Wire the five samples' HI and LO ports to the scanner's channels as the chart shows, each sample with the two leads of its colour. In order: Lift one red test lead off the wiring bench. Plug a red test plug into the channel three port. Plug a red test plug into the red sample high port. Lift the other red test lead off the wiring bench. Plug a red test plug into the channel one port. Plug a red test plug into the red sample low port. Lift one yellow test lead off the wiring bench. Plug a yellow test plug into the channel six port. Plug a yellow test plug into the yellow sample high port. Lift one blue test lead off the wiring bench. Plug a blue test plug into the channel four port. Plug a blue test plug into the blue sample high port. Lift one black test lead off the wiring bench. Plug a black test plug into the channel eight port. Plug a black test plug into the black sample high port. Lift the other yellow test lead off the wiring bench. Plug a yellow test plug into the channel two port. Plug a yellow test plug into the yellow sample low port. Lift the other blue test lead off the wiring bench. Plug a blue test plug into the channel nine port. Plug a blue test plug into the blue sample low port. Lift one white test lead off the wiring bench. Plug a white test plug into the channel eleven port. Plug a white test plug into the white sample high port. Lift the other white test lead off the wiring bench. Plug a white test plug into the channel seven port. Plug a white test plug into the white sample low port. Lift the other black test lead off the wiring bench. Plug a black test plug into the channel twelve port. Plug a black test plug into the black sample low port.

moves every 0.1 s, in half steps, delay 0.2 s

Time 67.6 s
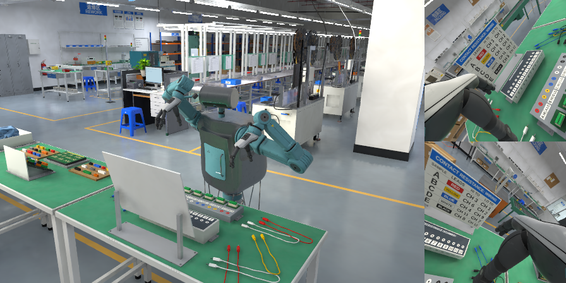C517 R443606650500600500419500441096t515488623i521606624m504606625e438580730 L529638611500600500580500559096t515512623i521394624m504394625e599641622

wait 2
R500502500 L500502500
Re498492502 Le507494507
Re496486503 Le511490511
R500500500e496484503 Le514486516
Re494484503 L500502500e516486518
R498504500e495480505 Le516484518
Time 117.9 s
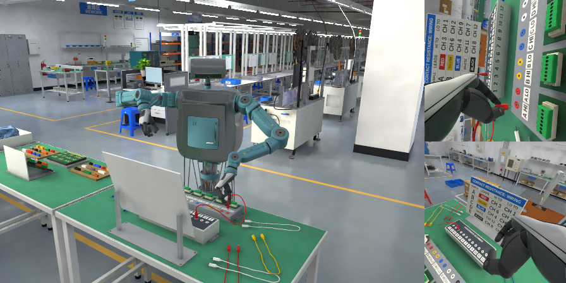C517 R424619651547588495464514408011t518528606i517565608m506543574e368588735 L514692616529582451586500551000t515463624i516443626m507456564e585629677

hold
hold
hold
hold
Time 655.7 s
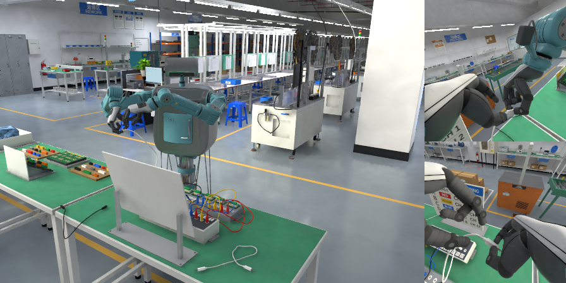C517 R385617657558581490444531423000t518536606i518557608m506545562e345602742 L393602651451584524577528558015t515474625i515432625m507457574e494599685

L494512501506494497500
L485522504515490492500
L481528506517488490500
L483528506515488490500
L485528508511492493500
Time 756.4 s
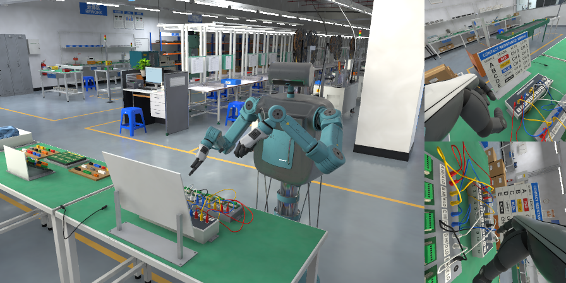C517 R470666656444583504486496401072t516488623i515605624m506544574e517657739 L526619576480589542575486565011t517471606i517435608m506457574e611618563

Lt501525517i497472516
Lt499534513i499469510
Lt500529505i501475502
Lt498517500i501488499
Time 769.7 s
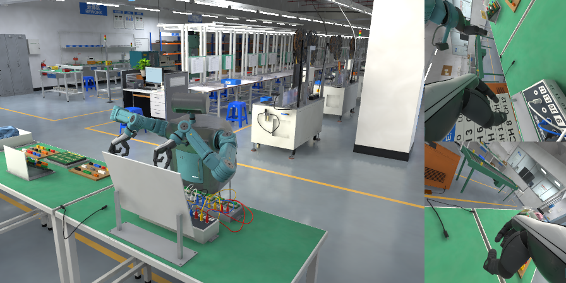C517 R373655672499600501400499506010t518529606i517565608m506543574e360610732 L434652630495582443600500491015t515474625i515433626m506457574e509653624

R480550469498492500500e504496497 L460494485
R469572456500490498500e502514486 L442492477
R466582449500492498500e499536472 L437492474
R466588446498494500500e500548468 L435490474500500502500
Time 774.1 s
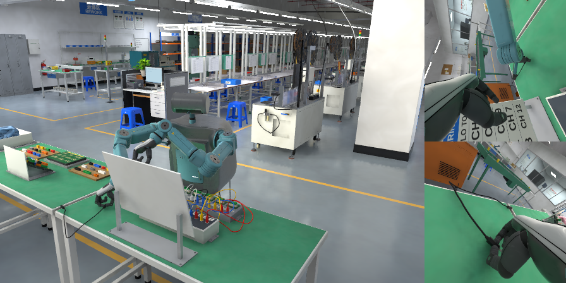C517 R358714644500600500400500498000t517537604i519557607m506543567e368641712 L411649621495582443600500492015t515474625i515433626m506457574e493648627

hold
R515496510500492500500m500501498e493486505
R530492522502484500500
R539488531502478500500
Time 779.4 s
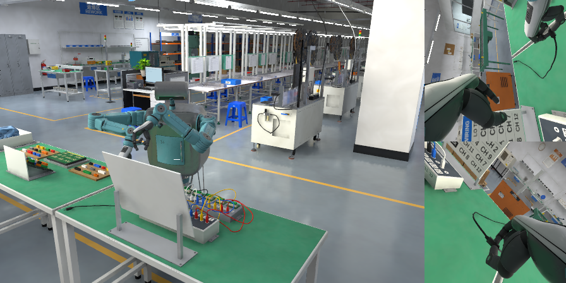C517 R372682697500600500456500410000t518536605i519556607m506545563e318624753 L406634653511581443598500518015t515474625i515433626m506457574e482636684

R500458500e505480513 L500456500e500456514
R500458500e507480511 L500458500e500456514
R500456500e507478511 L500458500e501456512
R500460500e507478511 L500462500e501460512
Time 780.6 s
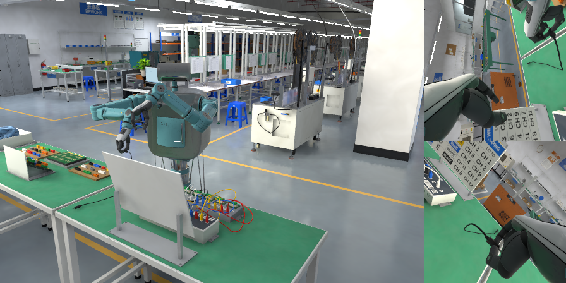C517 R372656697500600500456500410000t518536605i519556607m506545563e322611760 L406608653511581443598500518015t515474625i515433626m506457574e482609692

Re507518505
hold
R500498498
hold
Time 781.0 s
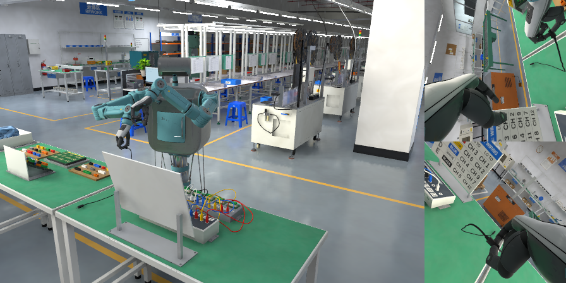C517 R372651697500600500456500410000t518536605i519556607m506545563e324612762 L406604653511582444598500518015t515474625i515433626m506457574e481604693

hold
hold
hold
hold
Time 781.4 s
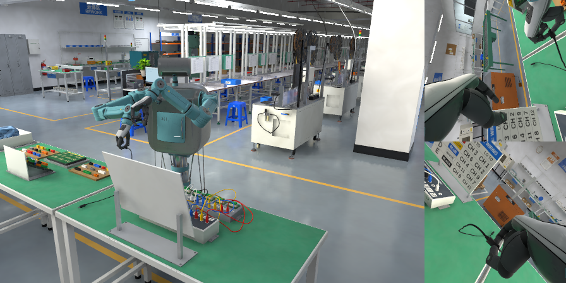C517 R372651697500600500456500410000t518536605i519556607m506545563e324613762 L406604653511582444598500518015t515474625i515433626m506457574e481604693

hold
R500500500502500500500
hold
R498482500
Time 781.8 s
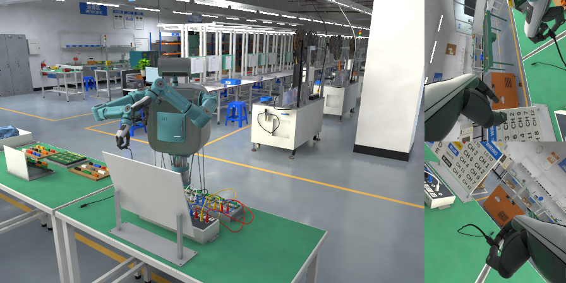C517 R372651697500600500456500410000t518536605i519556607m506545563e324613762 L406604653511582444598500518015t515474625i515433626m506457574e481604693

R494452497
R483428492496500502500
R470412482491502505500
R459410469489506507500
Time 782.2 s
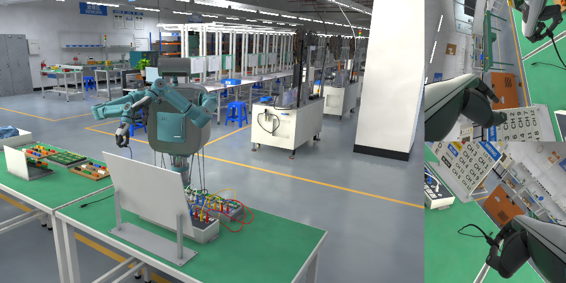C517 R372647697500600501456501410000t518536605i519556607m506545563e324611761 L406604653511582444598500518015t515474625i515433626m506457574e481604693

R455416456487508508500
R463424441483508510500
R478430429480508512500
R503434422480508512500
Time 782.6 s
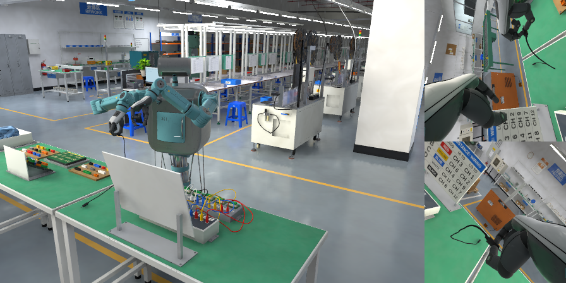C517 R364629690495600493453492412000t518536605i519556607m506545563e323602760 L406604653511582443598500518015t515474625i515433626m506457574e481604693

R528438421480508512500e552462450
R545438429480508512500e563458447
R558432441480510512500 L500500500
R551436458483508510500 L511508505
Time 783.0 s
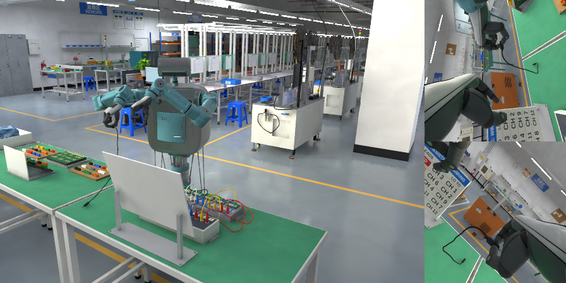C517 R363615674487597481449477417000t518536605i519556607m506545563e330595752 L406604653511582444598500518015t515474625i515433626m506457574e481604693

R535442476 L531518514500498500500
R517448490489500507500 L549538514500494500500
R508448499480500514500 L554558507500490500500
R506452503472500519500 L548576500500490500500
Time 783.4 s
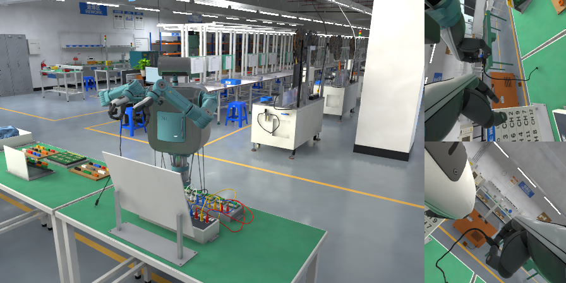C517 R373602664480594472447465423000t518536605i519556607m506545563e343587743 L409606654511582443598500519015t515474625i515433626m506457574e484606693

R503456504469500520500 L534588504500490500500
R502454504469500522500e493482507 L514592514500490500500
R502450504469500522500e495478507 L497592524500490500500
R502446504469500520500e497478508 L480588532502492500500
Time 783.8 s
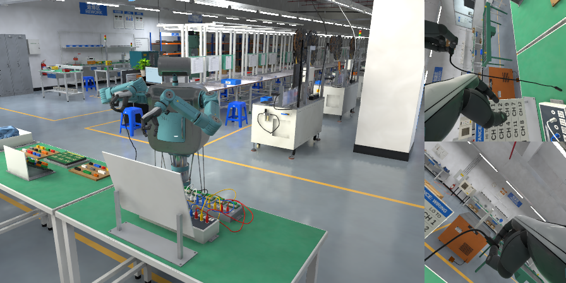C517 R374591664469584456452446431000t518536605i519556607m506545563e343584744 L419620655515582444597500526015t515474625i515433626m506457574e495617696

R502442502472498519500 L465582540502492500500
R502444502476500517500 L454576543500492500500
R502452502480500514500 L448568546500494500500
R502468500487500508500 L442564545500494500500
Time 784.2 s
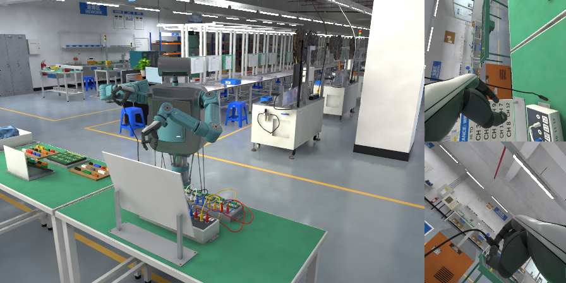C517 R374579664458567439462426445000t518536605i519556607m506545563e342579745 L416639661518582446595500532015t515474625i515433626m506457574e495628700

R500486500 L436558545500494500500
R498496500 L428556542500494500500
L423550535500494500500
L419544522500492500500
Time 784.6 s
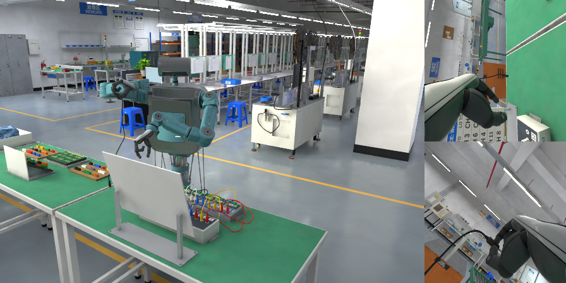C517 R374571664453558433467418453000t518536605i519556607m506545563e342577746 L404653671521582447593500537015t515474625i515433626m506457574e484635705

L415538504500492500500
L427528485e434480514
L449516470e460468497
L474506469e481470490
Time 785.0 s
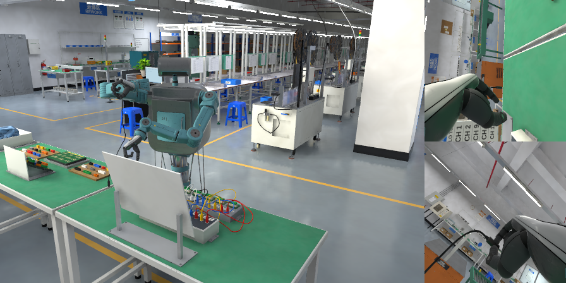C517 R374571664453558433467418453000t518536605i519556607m506545563e342577746 L387663675525582448591499542015t515474625i515433626m506457574e468637711

Le495484491
hold
hold
L500498498
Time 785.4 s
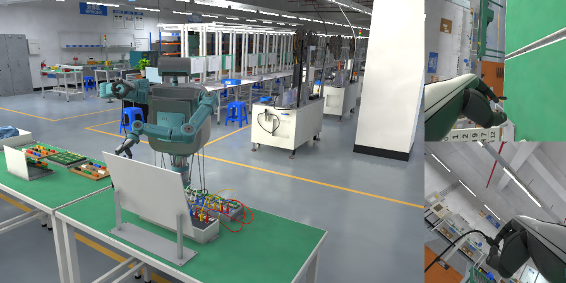C517 R374571664453558433467418452000t518536605i519556607m506545563e342577746 L380665671525582448591499542015t515474625i515433626m506457574e462632710

hold
hold
hold
hold
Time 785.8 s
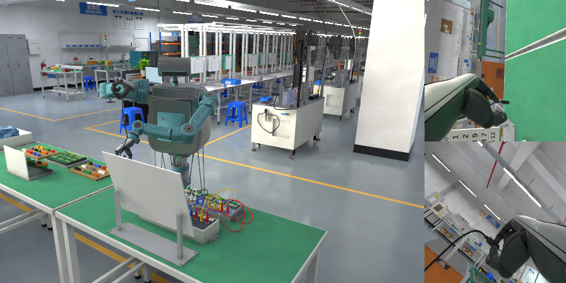C517 R374571664453558433467418452000t518536605i519556607m506545563e342577746 L380665670524582448591500542015t515474625i515433626m506457574e462632710

hold
hold
hold
hold
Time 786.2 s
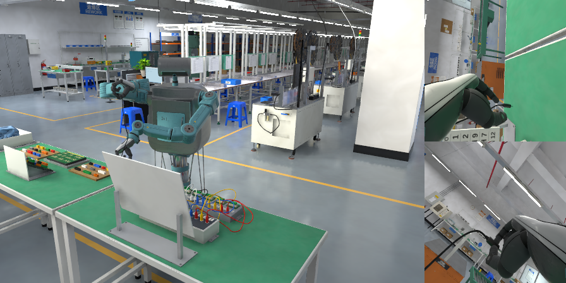C517 R374571664453558433467418452000t518536605i519556607m506545563e342577746 L380665670524582448591500542015t515474625i515433626m506457574e462632710

hold
hold
hold
hold
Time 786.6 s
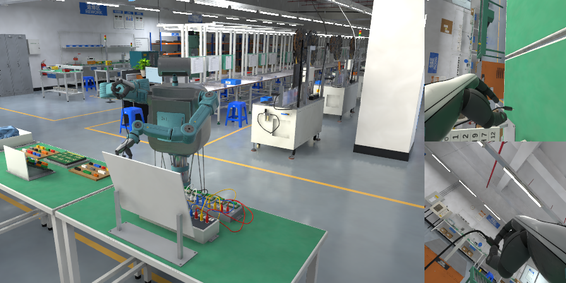C517 R374571664453558433467418452000t518536605i519556607m506545563e342577746 L380665670524582448591500542015t515474625i515433626m506457574e462632710

hold
hold
hold
hold
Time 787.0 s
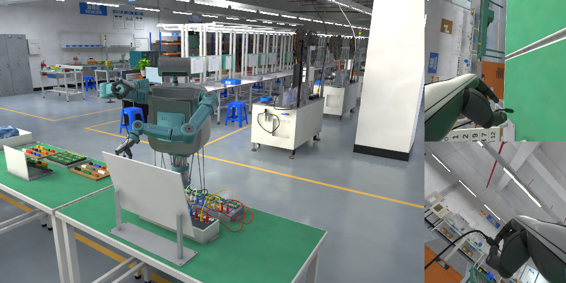C517 R374571664453558433467418452000t518536605i519556607m506545563e342577746 L380665670524582448591500542015t515474625i515433626m506457574e462632710

hold
hold
hold
hold
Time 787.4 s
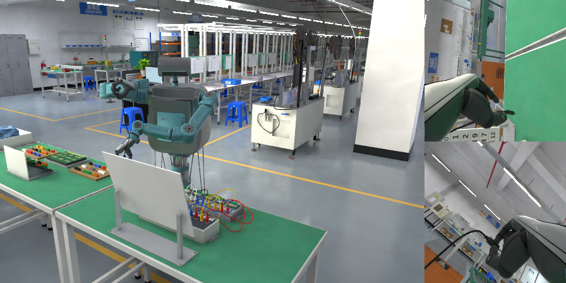C517 R374571664453558433467418452000t518536605i519556607m506545563e342577746 L380665670524582448591500542015t515474625i515433626m506457574e462632710

hold
Rt502515492i504484489
hold
hold
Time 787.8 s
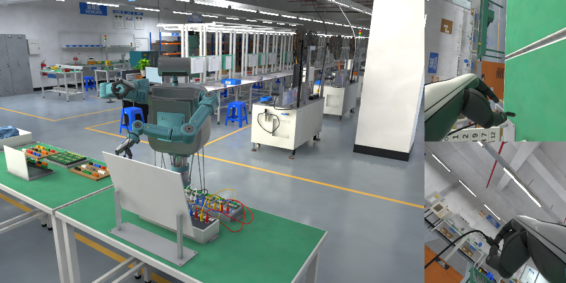C517 R374571664453558433467418452000t518536605i519556607m506545563e342577746 L380665670524582448591500542015t515474625i515433626m506457574e462632710

hold
hold
hold
hold
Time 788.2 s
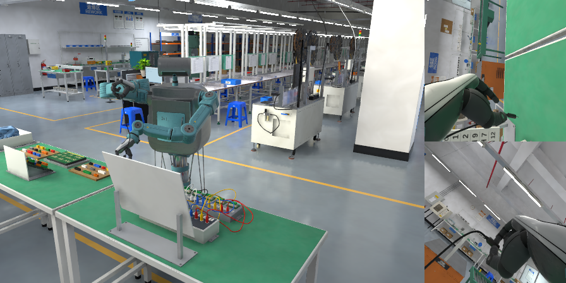C517 R374571664453558433467418452000t517536605i519556607m506545563e342577746 L380665670524582448591500542015t515474625i515433626m506457574e462632710

hold
hold
hold
hold
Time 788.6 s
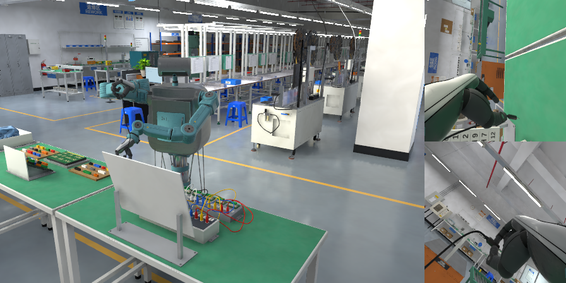C517 R374571664453558433467418452000t517536605i519556607m506545563e342577746 L380665670524582448591500542015t515474625i515433626m506457574e462632710

hold
hold
hold
hold
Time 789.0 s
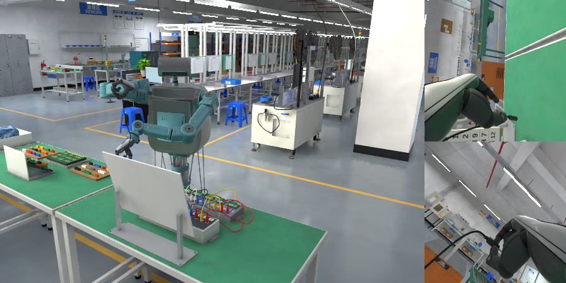C517 R374571664453558433467418452000t517536605i519556607m506545563e342577746 L380665670524582448591500542015t515474625i515433626m506457574e462632710

hold
hold
hold
hold
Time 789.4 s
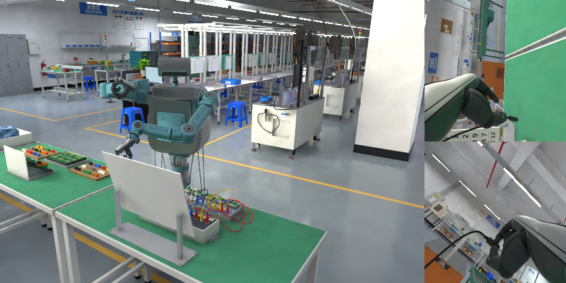C517 R374571664453558433467418452000t517536605i519556607m506545563e342577746 L380665670524582448591500542015t515474625i515433626m506457574e462632710

hold
hold
hold
hold
hold
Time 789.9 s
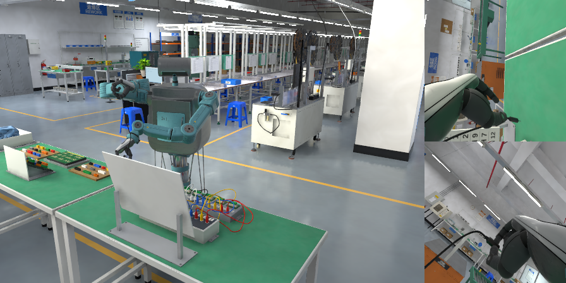C517 R374571664453558433467418452000t517536605i519556607m506545563e342577746 L380665670524582448591500542015t515474625i515433626m506457574e462632710

hold
hold
hold
hold
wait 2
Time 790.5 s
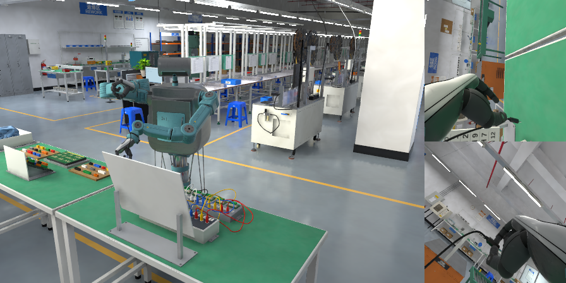C517 R374571664453558433467418452000t517536605i519556607m506545563e342577746 L380665670524582448591500542015t515474625i515433626m506457574e462632710

hold
hold
hold
hold
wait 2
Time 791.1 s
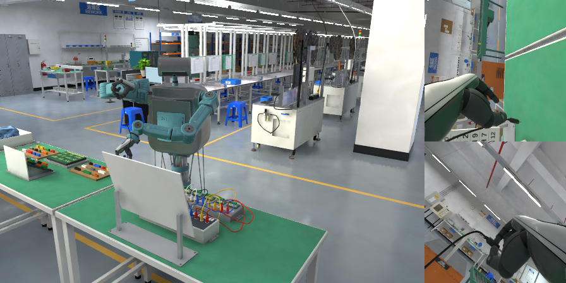C517 R374571664453558433467418452000t517536605i519556607m506545563e342577746 L380665670524582448591500542015t515474625i515433626m506457574e462632710

hold
hold
hold
hold
hold
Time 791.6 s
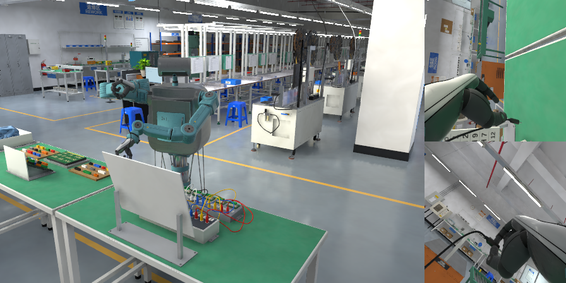C517 R374571664453558433467418452000t517536605i519556607m506545563e342577746 L380665670524582448591500542015t515474625i515433626m506457574e462632710

hold
hold
hold
hold
hold
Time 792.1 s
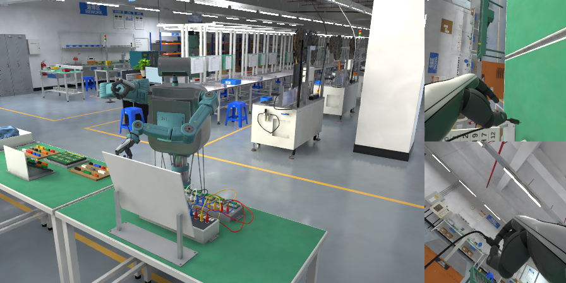C517 R374571664453558433467418452000t517536605i519556607m506545563e342577746 L380665670524582448591500542015t515474625i515433626m506457574e462632710

hold
hold
hold
hold
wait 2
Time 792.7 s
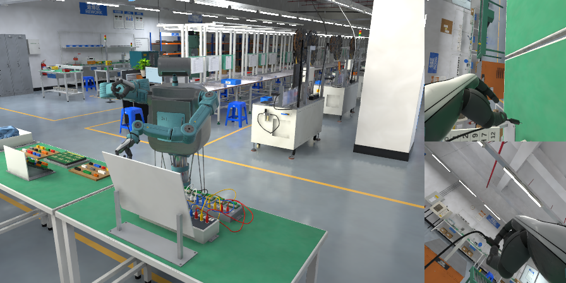C517 R374571664453558433467418452000t517536605i519556607m506545563e342577746 L380665670524582448591500542015t515474625i515433626m506457574e462632710

hold
Le497514512
hold
hold
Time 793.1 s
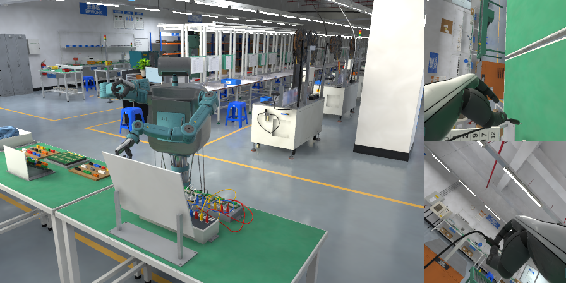C517 R374571664453558433467418452000t517536605i519556607m506545563e342577746 L380665670524582448591500542015t515474625i515433626m506457574e462632710

hold
hold
hold
hold
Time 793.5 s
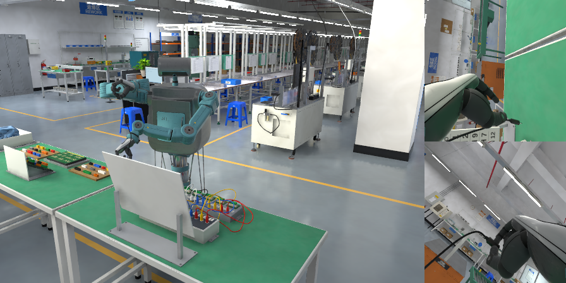C517 R374571664453558433467418452000t517536605i519556607m506545563e342577746 L380665670524582448591500542015t515474625i515433626m506457574e462634711

hold
hold
hold
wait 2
L505506495500510496500e511494489
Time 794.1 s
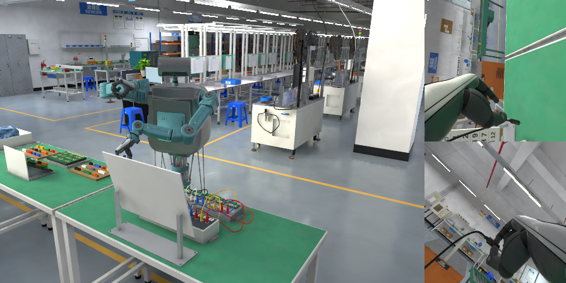C517 R374571664453558433467418452000t517536605i519556607m506545563e342577746 L380665670524582448591500542015t515474625i515433626m506457574e462634711

L509512489501520492500e523484477
L514516486503528488500e529482473
L514518484506534487500
L514520484506538487500
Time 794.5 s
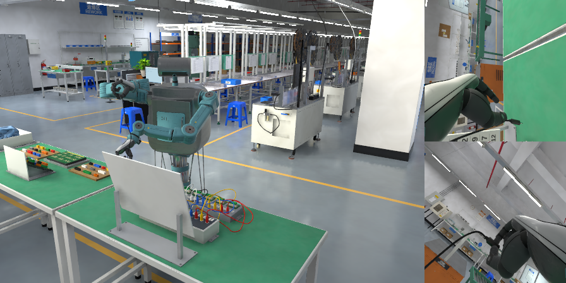C517 R374571664453558433467418452000t517536605i519556607m506545563e342577746 L380666669523581447593497536015t515474625i515433626m506457574e464632709

L514520482506538487500
L516518482506536487500
L516518482506536487500
L516520482506536485500
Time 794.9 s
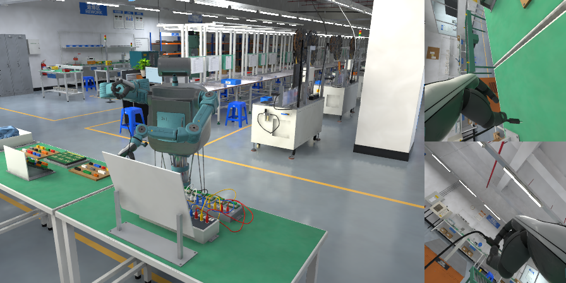C517 R374571664453558433467418452000t517536605i519556607m506545563e342577746 L383669666518581444598488514015t515474625i515433626m506457574e469630705

L514518482504536484500
L514518482504536486500
Rt504515493 L514520482506536487500
L512528471506532487500
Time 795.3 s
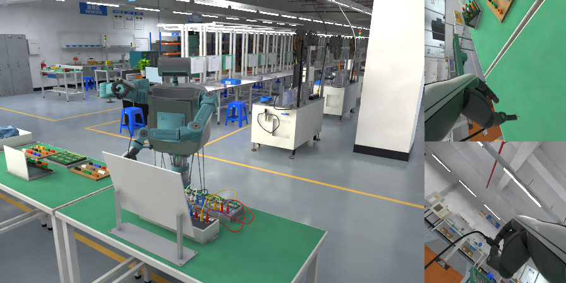C517 R374571664453558433467418452000t517536605i519556607m506545563e342577746 L386674662511582443596476484015t515474625i515433626m506457574e472627702

L507534463503528488500
L501534462501518494500
R500500500 L496528465500506498500
L496516479
